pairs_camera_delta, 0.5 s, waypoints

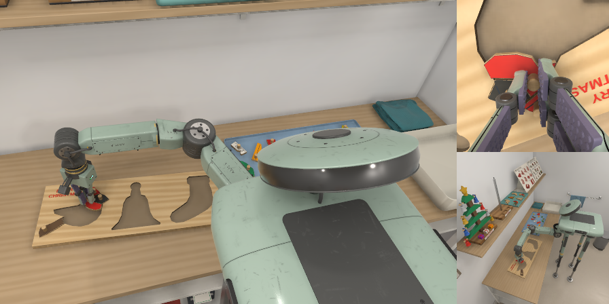R -456 149 1126, -6 70 71, -96 -25 16, 11. Base. Camera 976, 6 -70 -72

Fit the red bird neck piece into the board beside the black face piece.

position x=+0 y=+1 z=+6 grip=-3 | base forward=+0 left=+1 turn_left=+0.0
